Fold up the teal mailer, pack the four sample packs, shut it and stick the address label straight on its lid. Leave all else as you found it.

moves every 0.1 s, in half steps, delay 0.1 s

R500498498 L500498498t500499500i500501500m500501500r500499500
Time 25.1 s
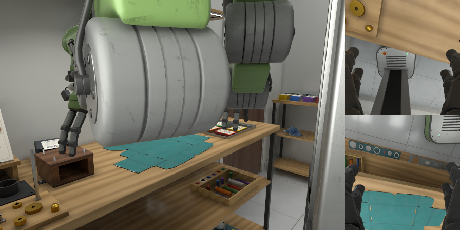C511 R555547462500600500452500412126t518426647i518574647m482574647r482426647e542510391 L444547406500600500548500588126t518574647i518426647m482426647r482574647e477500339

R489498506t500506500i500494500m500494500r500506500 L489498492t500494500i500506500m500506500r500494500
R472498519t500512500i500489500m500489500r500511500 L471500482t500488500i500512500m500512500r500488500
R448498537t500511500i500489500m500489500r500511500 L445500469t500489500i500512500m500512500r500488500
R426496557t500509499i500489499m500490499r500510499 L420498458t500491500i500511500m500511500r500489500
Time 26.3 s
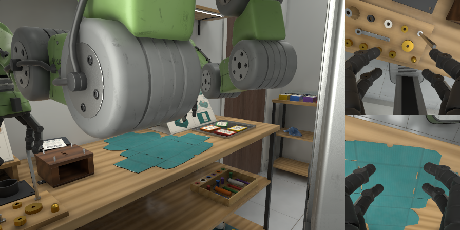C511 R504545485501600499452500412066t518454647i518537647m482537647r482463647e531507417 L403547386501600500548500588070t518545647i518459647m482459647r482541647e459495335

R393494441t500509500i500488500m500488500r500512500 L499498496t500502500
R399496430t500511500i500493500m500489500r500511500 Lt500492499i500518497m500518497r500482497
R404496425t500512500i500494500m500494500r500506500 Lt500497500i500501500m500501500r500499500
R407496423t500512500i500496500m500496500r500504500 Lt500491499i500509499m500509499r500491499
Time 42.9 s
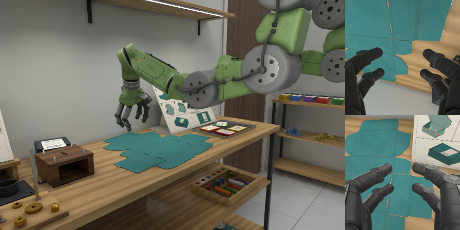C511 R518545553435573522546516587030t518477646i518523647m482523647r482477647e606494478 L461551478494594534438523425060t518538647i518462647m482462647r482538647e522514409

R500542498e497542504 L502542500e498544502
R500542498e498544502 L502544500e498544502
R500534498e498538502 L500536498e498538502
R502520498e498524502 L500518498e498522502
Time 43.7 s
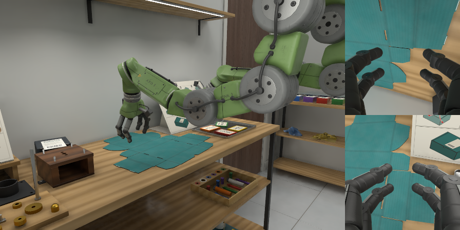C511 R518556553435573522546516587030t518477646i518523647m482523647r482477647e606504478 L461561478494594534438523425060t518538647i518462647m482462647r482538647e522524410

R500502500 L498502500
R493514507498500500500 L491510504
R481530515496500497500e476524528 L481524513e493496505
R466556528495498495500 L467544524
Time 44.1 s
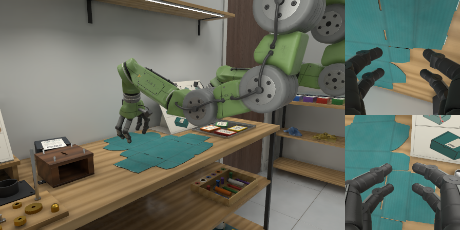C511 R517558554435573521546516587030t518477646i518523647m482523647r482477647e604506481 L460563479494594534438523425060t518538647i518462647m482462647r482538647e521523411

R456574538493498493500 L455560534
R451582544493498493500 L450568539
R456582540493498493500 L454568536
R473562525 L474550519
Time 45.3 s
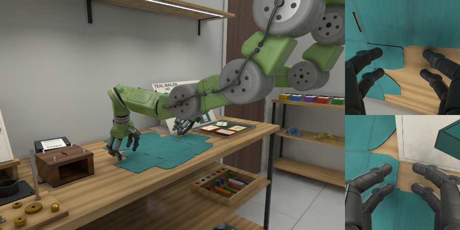C511 R506583564440578514545520587030t518477646i518523647m482522646r482477647e591509497 L449583488494594534438523425059t518537646i518462647m482462647r482538647e514522417

R526504481490498498500 L521502484502502498500
R531502475487498495500m500502501 L524502480502504498500
R536502472485498495500m500503501 L527504477
R543502467484498497500 L531504475500504500500
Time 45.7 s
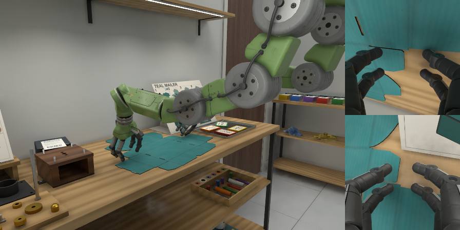C511 R512583559441581507545525586030t518477646i518523647m482522646r482477647e594509495 L454583484494594535436524426059t518537646i518462647m482462647r482538647e518526413

R548502464482498497500 L536504472500504500500t501502501
R550502463478498496500m500503501 L539504469500504498500
R552502461476498495500m500504501 L539504467500506498500
R552502461478498496500 L539504469500506498500t501502500
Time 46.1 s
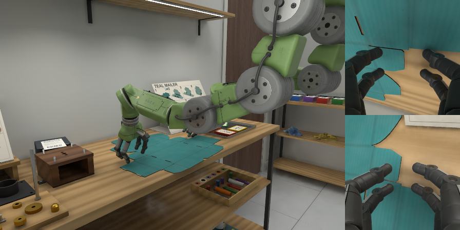C511 R521582552443582497545534583030t518477646i518523647m482522646r482477647e600509492 L460583479495593535434523428060t518538647i518462647m482462647r482538647e524530407

R552502461478498498500 L539504469500506498500
R550502461478498498500 L539506469
R548502462478498498500m500504501 L536506470498504498500
R545504466480498498500 L534504472498504498500t500502500
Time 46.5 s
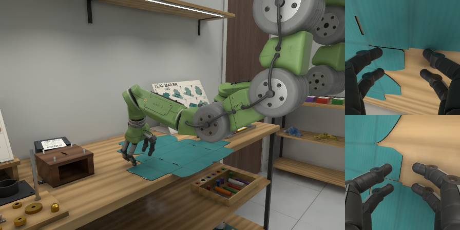C511 R533582543444581483545547576030t518477646i518523647m482523646r482477647e605510490 L469583472496594535431523431060t519538647i518462647m482462647r482538647e531533402

R538502471482500499500 L531504475500504498500
R534502474486500497500e506500499 L526504479500504498500e517516485
R526502479488500498500 L519504483
R519502485492500498500 L514504489
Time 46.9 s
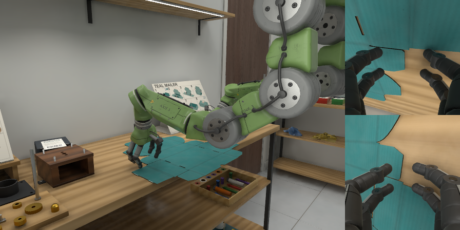C511 R539582539445580476545553572030t518477646i518523647m482523646r482477647e608510488 L473583468497594535429523433061t518539646i518462647m482462647r482538647e535536398

R512502490494500501500 L510504492
R507502493m500504501 Lt500501501
R505502495
L503504496t500500501
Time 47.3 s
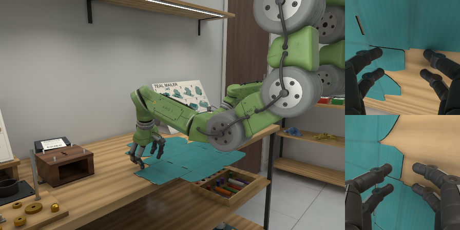C511 R541582537445579473545555570030t518477646i518523647m482523646r482477647e609510488 L475583467497594535429523433061t518539647i518462647m482462647r482538647e536536398

hold
R502500498 L503502496t501500500
R502484502e500504502 L502486498
R500462508e499506504 L506466501
R495430517496494509500m500499500e497502518 L531456508494500499500
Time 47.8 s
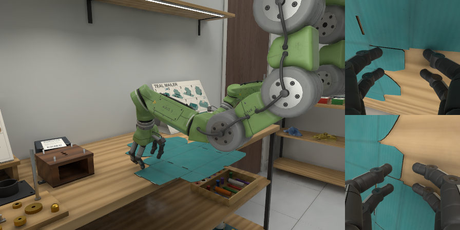C511 R541579538445579473545555570030t518477646i518523647m482526647r482477647e609511488 L475580467498594535430523433060t519538647i518462647m482462647r482538647e536536398

R487412524494486519500e493498537 L565460512486500497500
R479414524492476531500m500497499e489504555 L590480519482500499500e513488509
R473428523488472542500 L604500522480498498500t499500500e535494507
R470436521489470549500 L610512521478498498500
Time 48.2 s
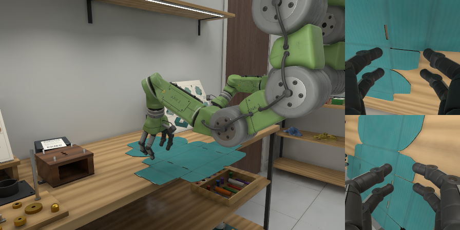C511 R536562543435564459521567571030t518477646i518523647m482524647r482477647e607510498 L492575470498597523430515430060t519538647i518462647m482462647r482538647e542534399

R470438521490472551500 L610512521478500498500
R468442516490476551500 L610514519476500495500
R470442517493480549500 L606512518478498496500
R475452512494484540500 L591520513482498497500
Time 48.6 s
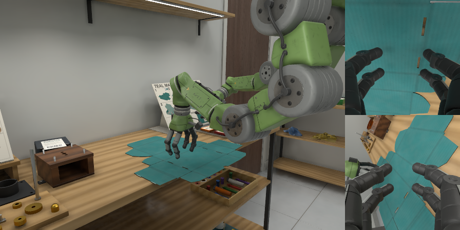C511 R530550546426538444486572568030t518477646i518523647m482523646r482477647e603503514 L512578474499600509431506428060t518538647i518462647m482462647r482538647e549532402

R485466505497490528500 L571528510486500497500
R492482500497496516500 L542530506490500498500
Re504552489 L516524501
Re507552483 L503514496500500498500
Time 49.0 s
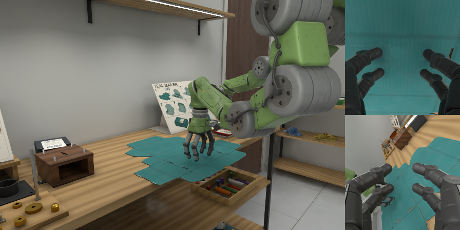C511 R527544548425523438469570564030t518477646i518523647m482523646r482477647e600501519 L525584476499600499432499427060t518538647i518462647m482462647r482538647e551532404

hold
R501498494
Re508552481
hold
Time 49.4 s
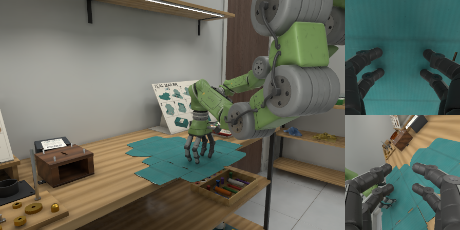C511 R527544548425523439469570564030t518477646i518523647m482523646r482477647e601501519 L525584476500600500432500427060t518538647i518462647m482462647r482538647e551532403

hold
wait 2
R499498494 L498500498
hold
hold
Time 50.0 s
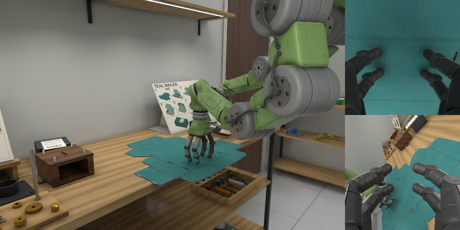C511 R527544548425523439469570564030t518477646i518523647m482523646r482477647e601501519 L525585476500600500432500427060t518538647i518462647m482462647r482538647e551532404

hold
L501500496
L501502496
L500506498
L500510498
L500508498
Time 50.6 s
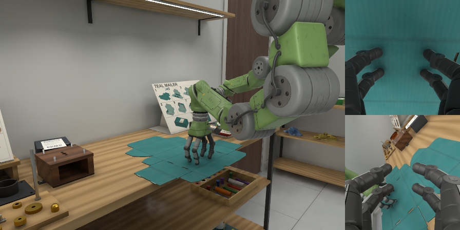C511 R527544548425523439469570564030t518477646i518523647m482523646r482477647e601501519 L525586476500600500432500427060t518538647i518462647m482462647r482538647e551532403

R501498496 L501510496
L501510496502500502500
L501508494505500507500r500499500
L503508494510500512500
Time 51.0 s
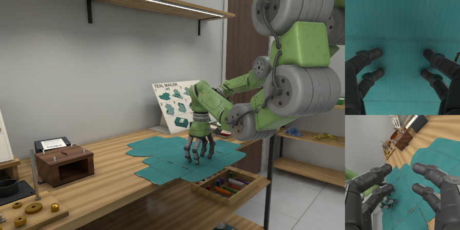C511 R527544548425523439469570564030t518477646i518523647m482523646r482477647e601501519 L525586476498600502432500427060t518539647i518462646m482462647r482539646e551533402

L503510493513500515500t501499499
L503510493515500517500
L503510493517500518500
L503510493517500518500i500499501
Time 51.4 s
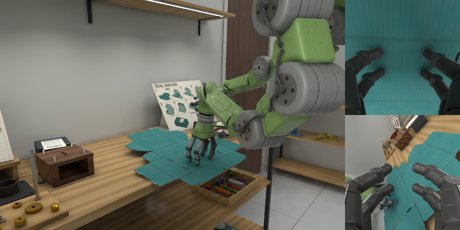C511 R527544548425523439469570564030t518477646i518523647m482523646r482477647e600501519 L525586476486598514431501427059t519538646i518462646m482462647r482539646e555537394

L503510493515500517500
L502512492515500517500t499500501r500499501
L501512494515500519500
L501512494515500519500i500499502
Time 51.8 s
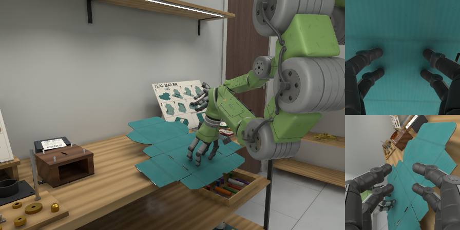C511 R527544547425523439469570564030t518477646i518523647m482523646r482477647e600501519 L526586475474593525431501427059t519537646i518462646m482462647r482538646e558540385

L501512494515500517500
L501514494515500517500t500501500
L501514496515500517500i500498501r500499500
L499514496515500517500
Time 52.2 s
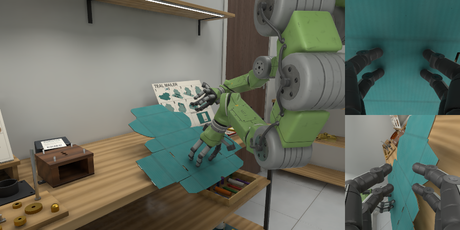C511 R527544547425523439469570564030t518477646i518523647m482523646r482477647e600501519 L526586475463586536431501427059t518538647i518463647m482462647r482539647e560542377

L499514496515500517500
L499514496515500517500
L498514498515500517500
L498514498511498514500r500498501
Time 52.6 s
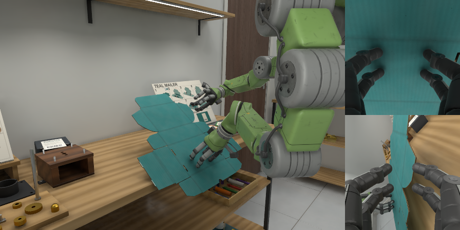C511 R527544547425523439469570564030t518477646i518523647m482523646r482477647e600501519 L527586474453576546431501428060t518538647i518462646m482462647r482538646e560543369

L496514499508498510500
L496512501503500505500
Li500497502
hold
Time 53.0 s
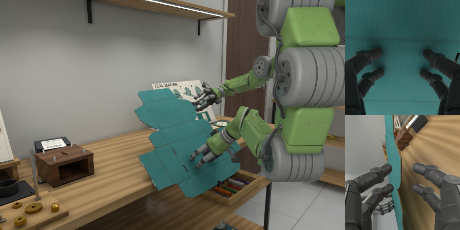C511 R527544547425523439469570564030t518477646i518523647m482523646r482477647e600501519 L527586474450572549431501427060t518538647i518463646m482462647r482538647e559543367

hold
R493500493e500512490
R485500485e498522479
R473500472e494532468 L494512501i500496501
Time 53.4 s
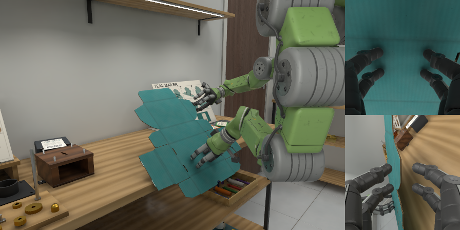C511 R525544545424523439469570565030t518477646i518523647m482523646r482477647e600503517 L527586474450572549431501427059t518538647i518463647m482462647r482538647e559543367

R462500462e491540462 Lr500498500
R456502455e490544455
R456500455t500502500i500496500m500498500r500503500e490548457 Li500496501e501504504
R458500455t500504500i500494500m500495500r500505500e491538462 Li500496501
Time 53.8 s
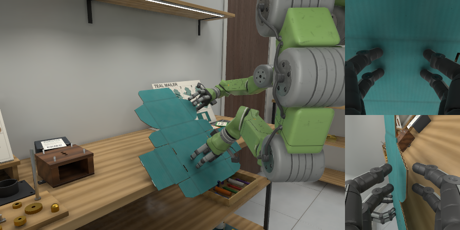C511 R517544537425524439470570565029t518478646i518522647m482523646r482477647e598512509 L527586474450572549431501428060t518538647i518462647m482462647r482538646e559543367

R461500458t500504500i500494500r500505500e490524468 Li500496501
R469500470t500504500i500494499m500495500r500505500e492512478
R479502480t500504500i500494499m500495500r500505500e495508485
Rt500504500i500494500m500495500r500505500e497504493 Li500496501
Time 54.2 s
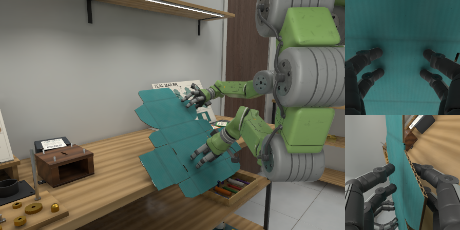C511 R511544530425524439469570565016t518483646i518515646m482517646r482483647e596516503 L527586474450572549431501428060t518538647i518462647m482462647r482538646e559543367

R496500497t500504500i500495500m500495500r500506500
Rt500504500i500495500m500495500r500506500
Rt500504500i500495500m500495500r500506500
Rt500504500i500495500m500495500r500506500
